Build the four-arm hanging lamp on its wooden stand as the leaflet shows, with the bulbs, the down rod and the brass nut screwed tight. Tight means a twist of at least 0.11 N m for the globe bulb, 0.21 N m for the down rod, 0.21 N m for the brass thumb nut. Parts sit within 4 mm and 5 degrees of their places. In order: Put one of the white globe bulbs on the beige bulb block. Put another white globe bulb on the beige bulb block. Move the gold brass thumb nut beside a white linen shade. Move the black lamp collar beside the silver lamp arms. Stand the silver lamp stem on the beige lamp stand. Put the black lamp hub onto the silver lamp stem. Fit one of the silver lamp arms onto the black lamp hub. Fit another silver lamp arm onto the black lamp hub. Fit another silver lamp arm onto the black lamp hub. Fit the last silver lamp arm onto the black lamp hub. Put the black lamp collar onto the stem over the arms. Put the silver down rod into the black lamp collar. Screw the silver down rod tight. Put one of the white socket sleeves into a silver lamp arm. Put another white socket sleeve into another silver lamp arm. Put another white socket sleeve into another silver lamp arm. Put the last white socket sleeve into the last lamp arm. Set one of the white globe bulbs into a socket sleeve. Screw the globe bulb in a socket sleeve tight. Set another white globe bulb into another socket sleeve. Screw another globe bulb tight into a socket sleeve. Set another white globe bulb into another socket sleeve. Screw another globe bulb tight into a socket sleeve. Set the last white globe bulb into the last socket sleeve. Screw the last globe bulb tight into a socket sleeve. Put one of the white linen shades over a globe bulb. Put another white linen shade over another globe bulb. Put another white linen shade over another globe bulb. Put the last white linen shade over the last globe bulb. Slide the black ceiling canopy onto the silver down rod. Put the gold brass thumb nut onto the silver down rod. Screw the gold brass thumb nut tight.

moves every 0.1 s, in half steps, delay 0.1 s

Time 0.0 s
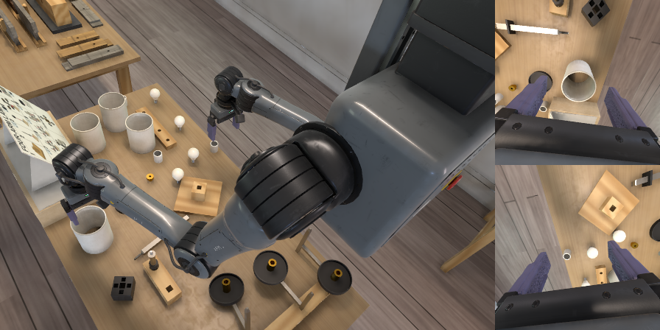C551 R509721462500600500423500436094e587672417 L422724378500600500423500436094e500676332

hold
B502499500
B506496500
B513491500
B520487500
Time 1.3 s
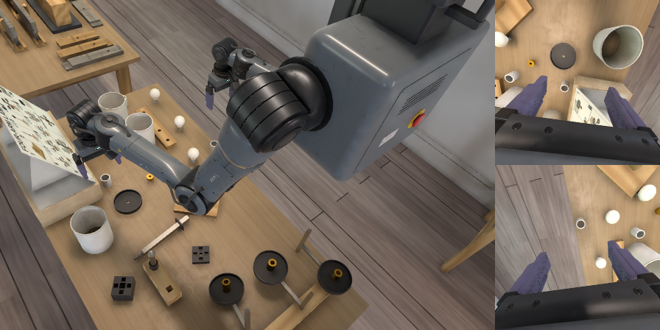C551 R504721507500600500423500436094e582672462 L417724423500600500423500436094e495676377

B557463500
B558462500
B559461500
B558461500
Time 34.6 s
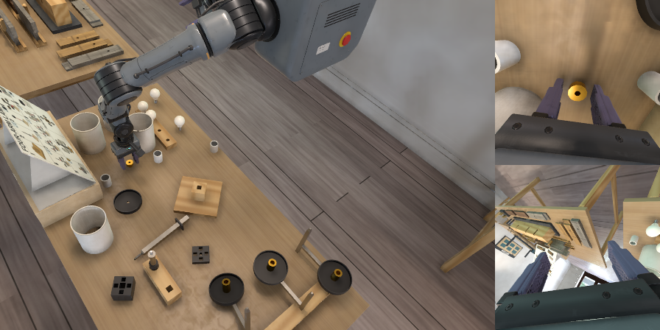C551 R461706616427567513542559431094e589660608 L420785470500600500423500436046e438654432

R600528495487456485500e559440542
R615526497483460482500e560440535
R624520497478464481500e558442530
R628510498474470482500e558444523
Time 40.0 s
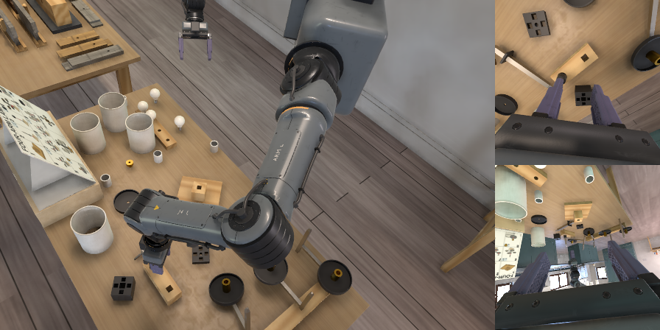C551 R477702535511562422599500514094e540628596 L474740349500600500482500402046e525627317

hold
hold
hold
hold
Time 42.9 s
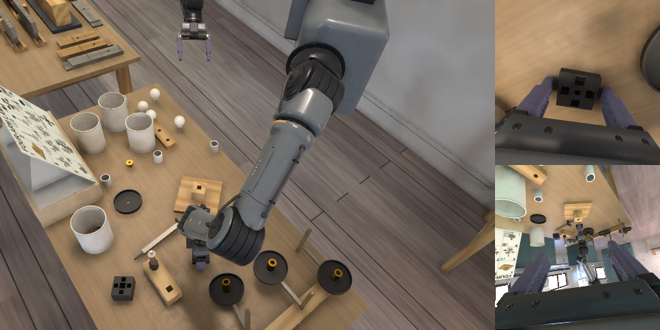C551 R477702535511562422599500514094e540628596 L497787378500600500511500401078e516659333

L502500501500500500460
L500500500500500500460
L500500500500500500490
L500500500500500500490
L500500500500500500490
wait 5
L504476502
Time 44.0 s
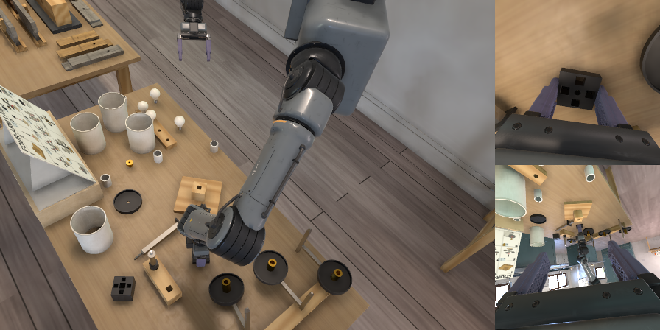C551 R477702535511562422599500514094e540628596 L497787378500600500511500401058e516659333

L510456502
L535462505
L565478512
L585492516
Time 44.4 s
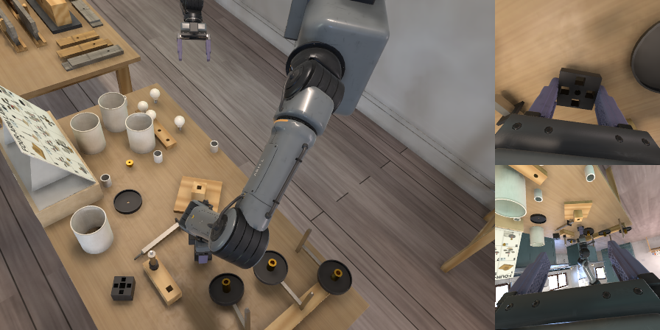C551 R477702535511562422599500514094e540628596 L503780379500600500511500401058e519654328

L587502517
L559520509e509514504
L529536504
L507534503
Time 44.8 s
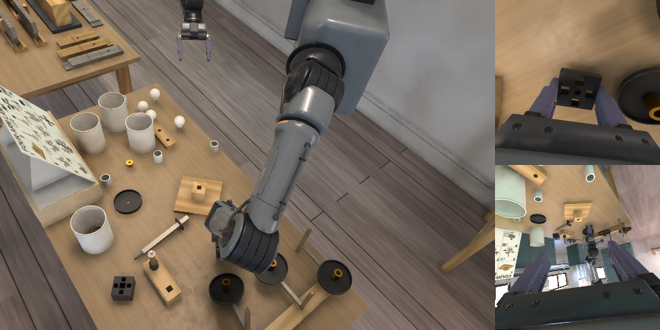C551 R477702535511562422599500514094e540628596 L518782382500600500511500401058e522657328

L504524502
L501512498
hold
L500500500
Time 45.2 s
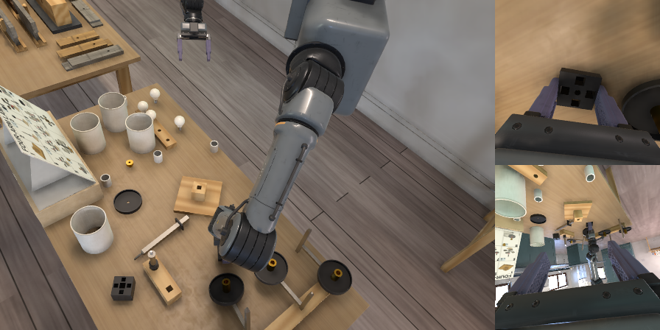C551 R477702535511562422599500514094e540628596 L519787382500600500511500401058e522659330

hold
L500500500499500502520
hold
L500500500500500500500
hold
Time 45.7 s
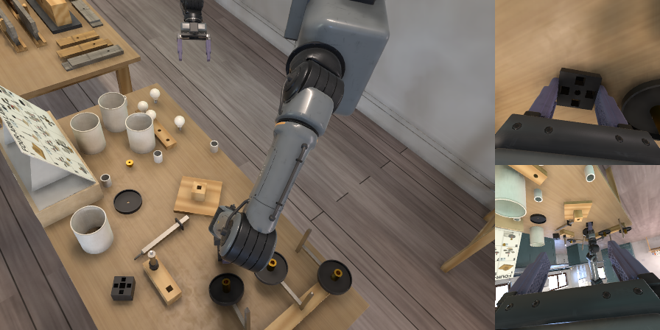C551 R477702535511562422599500514094e540628596 L519787382500600500511500401058e522659330

hold
hold
hold
hold
L497470501500504500500
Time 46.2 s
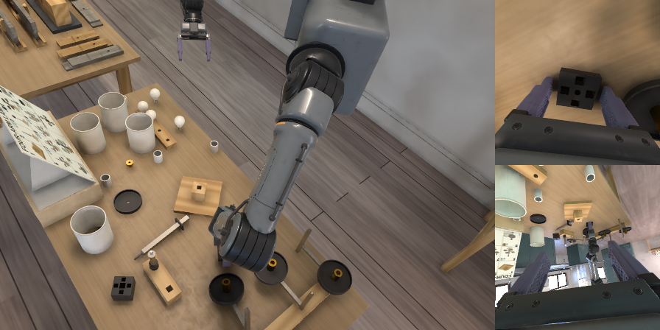C551 R477702535511562422599500514094e540628596 L519787382500600500511500401078e522659330

L488440501499514502467
L466428502499540506500
L446432504502566510500
L435438508504578511500
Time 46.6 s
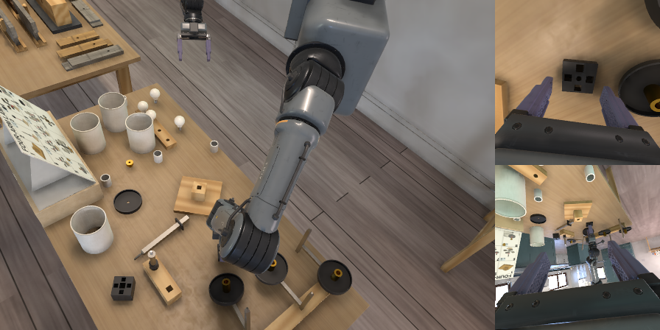C551 R477702535511562422599500514094e540628596 L514774383497600500489500401078e522650325

L430446510504580511500
L425462510505580509500
L420476512507582510500
L413486513509582509500e472490509
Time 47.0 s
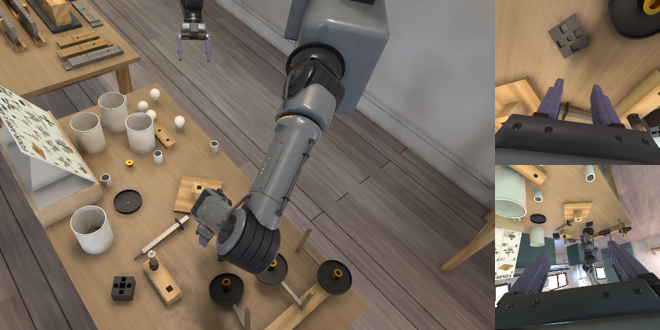C551 R477702535511562422599500514094e540628596 L498764385492599508434501425045e519644324

L411494513508582506500e462496516
L411498513508582506500
L415500512512580503500
L418504511513580501500
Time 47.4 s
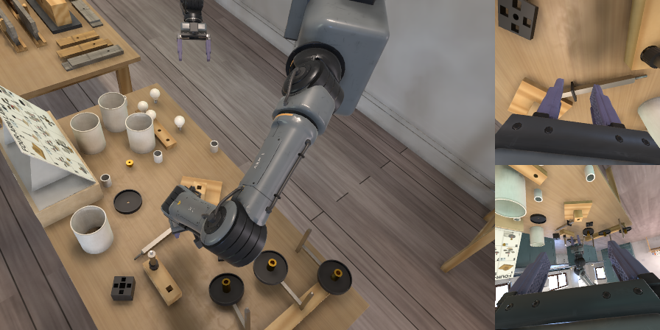C551 R477702535511562422599500514094e540628596 L479763388496598519402500479045e511645328

L423508511511580500500
L439522510510580498500
L455538506511580496500e430524572
L474550504511574496500
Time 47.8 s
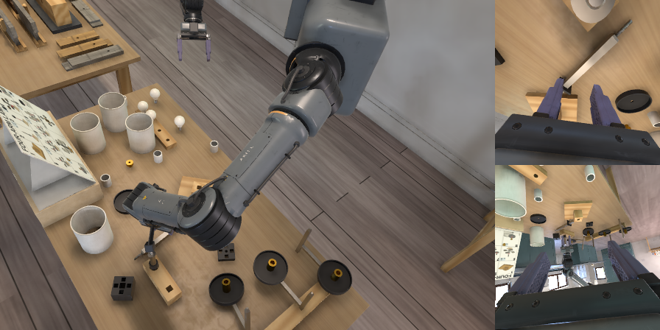C551 R477702535511562422599500514094e540628596 L464767390512596526408501539045e497650341

L489552500506564496500
L498534499503538499500
L500512500
hold
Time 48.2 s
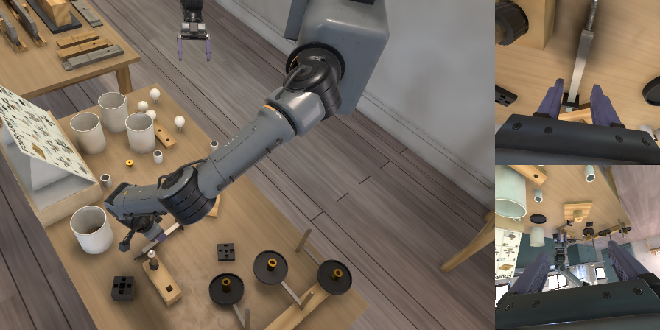C551 R477702536511562423599500514094e540628596 L461775391523594524429500570045e490654352

L501500498500500500500
hold
hold
L507522503
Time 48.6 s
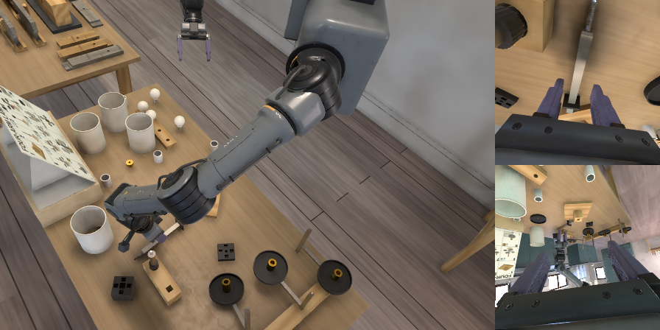C551 R477702535511562422599500514094e540628596 L461775390523594524429500571045e490654352

L514544508
L516550514
L512542512
L506524505
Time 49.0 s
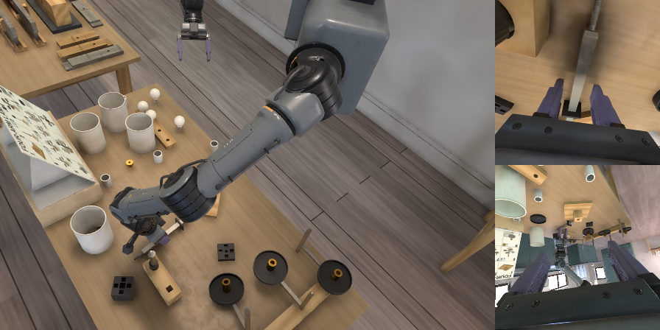C551 R477702535511562423599500514094e540628596 L464784393524594524429500570045e491660357

hold
hold
L497498501500500500460
L499500502500500500460
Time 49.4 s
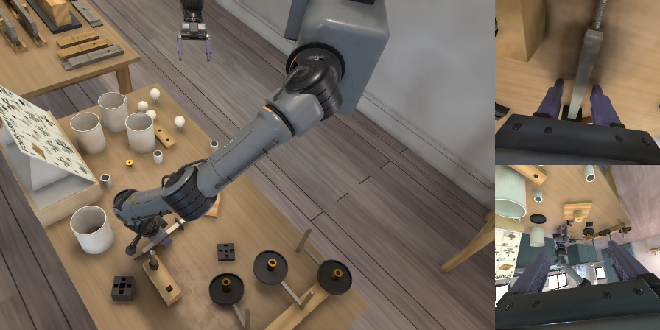C551 R477702535511562422599500514094e540628596 L465786393523594524429500570045e491661357

L500500500500500500460
hold
L500500500500500500466
hold
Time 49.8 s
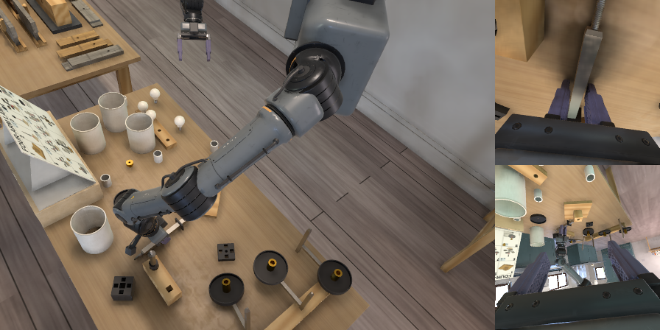C551 R477702535511562422599500514094e540628596 L465786393524594524429500570016e491661357

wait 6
L499500502
hold
hold
L499474502499502502500
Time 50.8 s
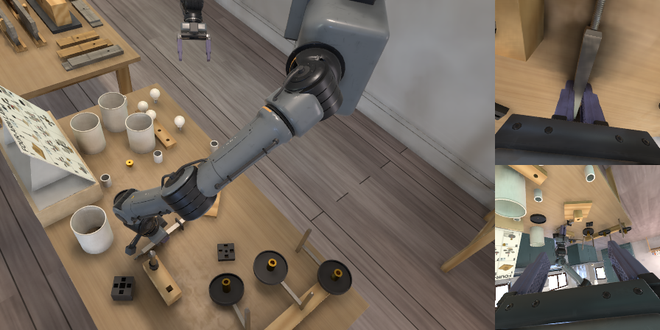C551 R477702535511562422599500514094e540628596 L465786393524594524429500570016e491661357

L501448503497506503500
L504442506489522510500
L510450516484540521500
L515458524481550527500
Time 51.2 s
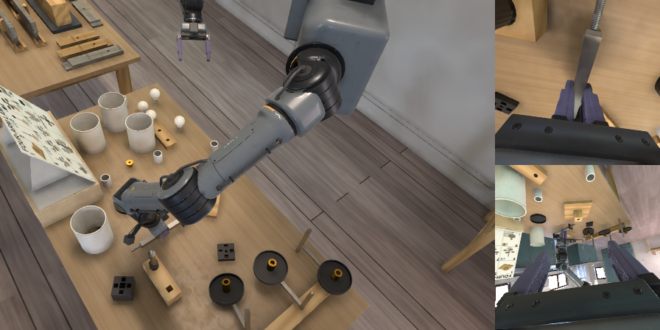C551 R477702535511562422599500514094e540628596 L465775395517598513442499581016e490653350

L515464524482554529500e488468492
L513466525485556533500
L512466527489556534500
L513466530494554537500
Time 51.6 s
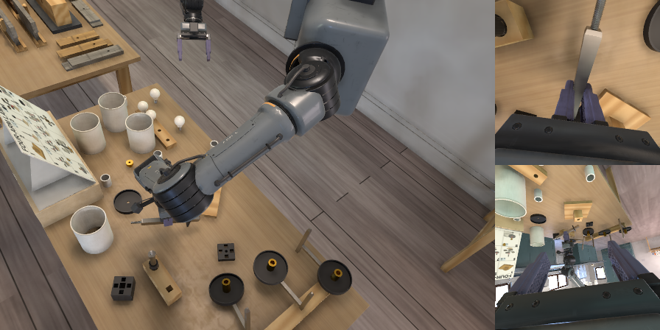C551 R477702535511562422599500514094e540628596 L469767401494600499481500598016e489647348

L509466533498554539500
L511466534501556538500
L512464536506556536500
L513464539510556535500e525478463
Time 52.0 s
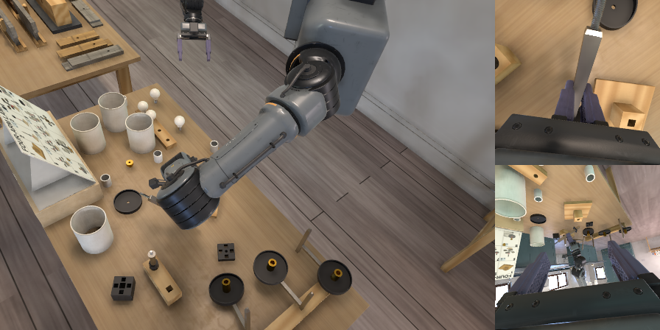C551 R477702535511562422599500514094e540628596 L471759408467594508524500597016e493644341

L515462540515554535500e537490462
L514460541519554535500e556506453
L517460540523556532500e568514452
L517460540525556531500e562510460
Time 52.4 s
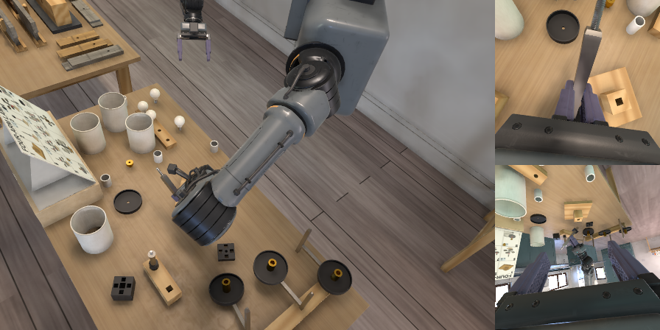C551 R477702535511562422599500514094e540628596 L475751417454581536561499579016e504644332

L517458540528556530500e550500468
L520458542531556525500e531494479
L525458542532558521500
L528458541536558518500
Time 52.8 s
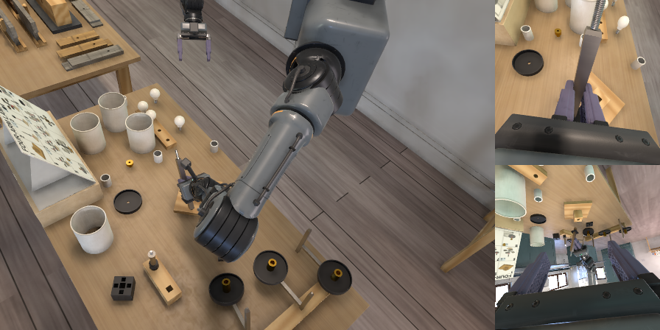C551 R477702535511562422599500514094e540628596 L480742427463561570589500546016e511643327

L530462540538556513500
L533470543538556508500
L535480544537556506500
L530498535532546501500
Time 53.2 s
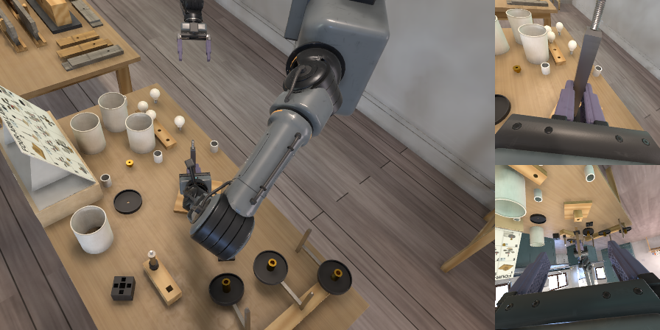C551 R477702535511562422599500514094e540628596 L487735436494536593600500506016e507645331

L522514523522532499500
L515520511512518499500
L505518504
L500512500
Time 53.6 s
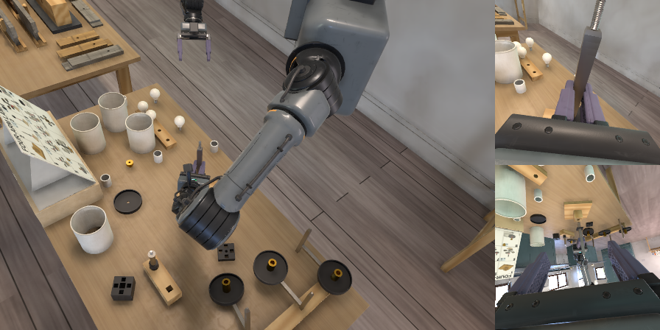C551 R477702535511562423599500514094e540628596 L491739439509526596600500490016e502651337

hold
hold
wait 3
L499498497
hold
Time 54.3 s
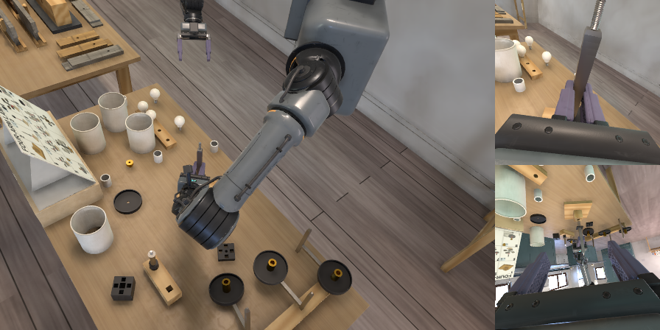C551 R477702535511562422599500514094e540628596 L491739439509526596600500491016e502651337

hold
hold
L502512501
L502524501
L502524501
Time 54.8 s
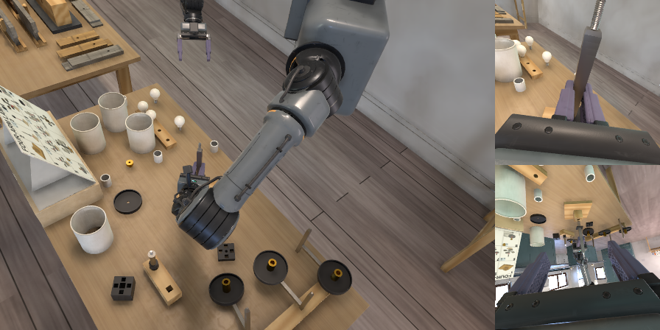C551 R477702535511562422599500514094e540628596 L491741439509526596600500490016e502653338

L502520501
hold
L500504500
hold
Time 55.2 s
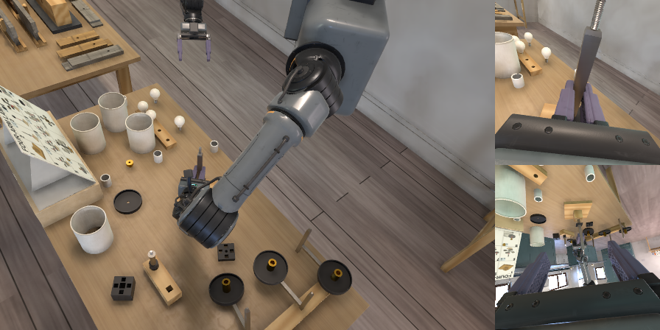C551 R477702535511562422599500514094e540628596 L491744439509526596600500491016e502655340

hold
L500520500
L500540500
L500540500
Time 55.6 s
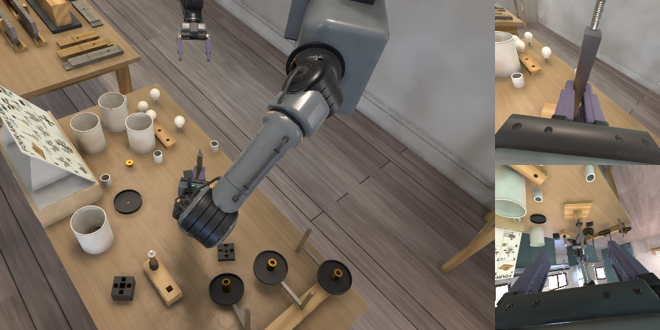C551 R477702535511562422599500514094e540628596 L491748439509526596600500491016e503659342

L500526500
L500512500
L500504500
hold
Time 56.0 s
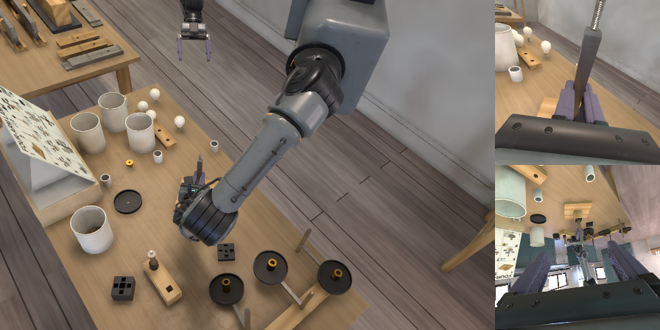C551 R477702535511562422599500514094e540628596 L491752439509526596600500490016e503661344

hold
L500504500499498502520
hold
hold
L500504500498500499500
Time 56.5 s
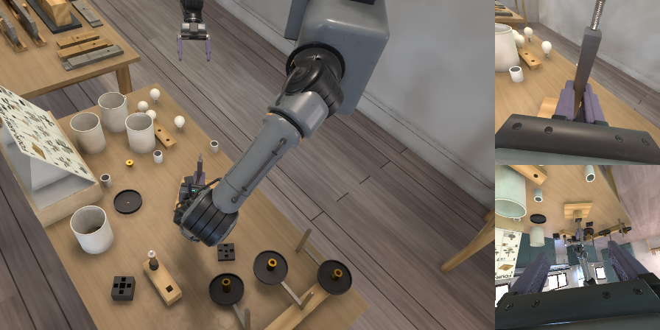C551 R477702535511562422599500514094e540628596 L491752439508526596600500491016e503661343

hold
hold
hold
hold
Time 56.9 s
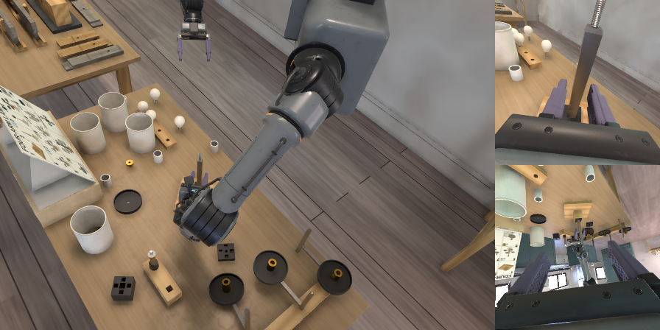C551 R477702535511562422599500514094e540628596 L491753439509526596600500491036e503661344

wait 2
L496492470
L488486440497500501500
L462486424481500503500e491442467
L435488425464498501540
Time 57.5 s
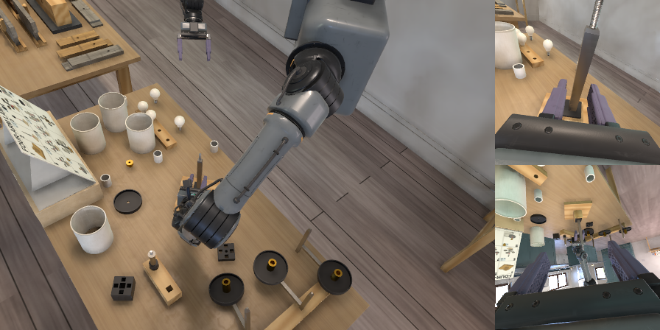C551 R477702535511562422599500514094e540628596 L489751430508529595600500491036e503654338

L411488425453496503540e486414467
L405490420444496503540e491416472
L401490418439496503540e488430483
L399490417437496503538e478446499
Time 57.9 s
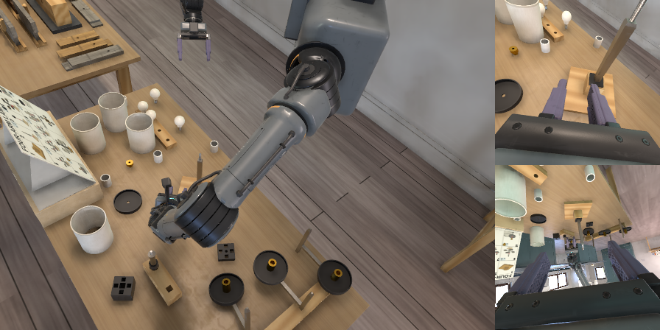C551 R477702535511562422599500514094e540628596 L470748413504562578600500495050e500637333

L398490415437498503500
L400492411436498502500
L406504403430496499500
L417520392425494501500e436494563
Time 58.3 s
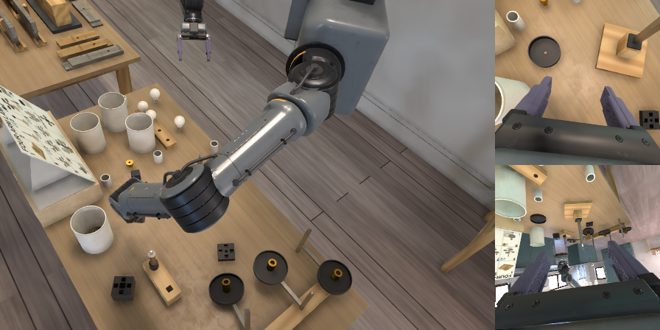C551 R477702535511562422599500514094e540628596 L448747394501591541600500497081e491628339

L444544387421494500500e440518576
L470564386419494499500e446546585
L495576399426496499500e461572586
L515580413436496500500e476584582
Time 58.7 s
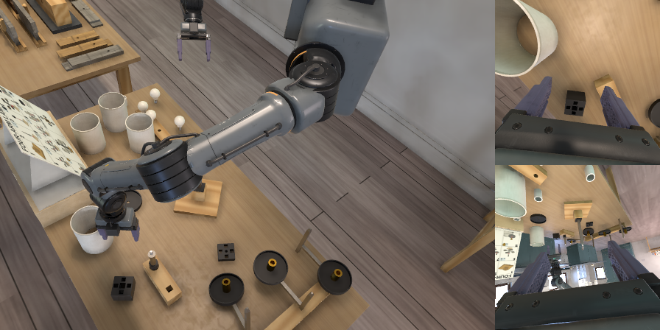C551 R477702535511562422599500514094e540628596 L437757369500599485600500502081e480637356

L521570433450496499500
L517552453465498500500
L508528477480500500500
hold
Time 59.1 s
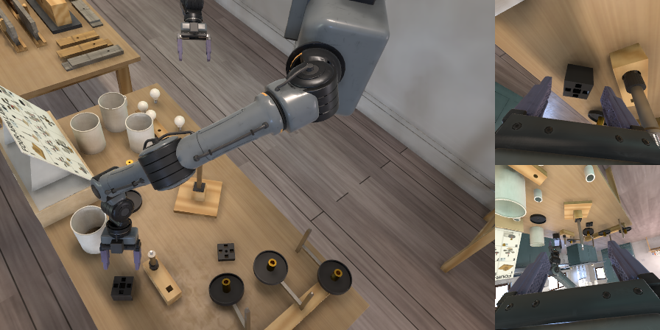C551 R477702536511562423599500514094e540628596 L440770356502589454600500504081e479650368

hold
hold
L502502501
hold
L502502501
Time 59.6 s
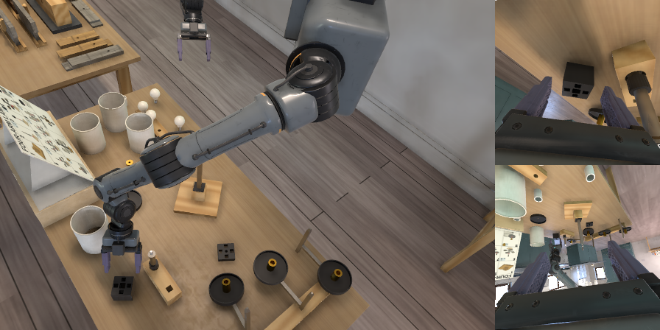C551 R477702535511562422599500514094e540628596 L440770356502588453600500504081e479650369

L502504501
hold
hold
hold
L501522483
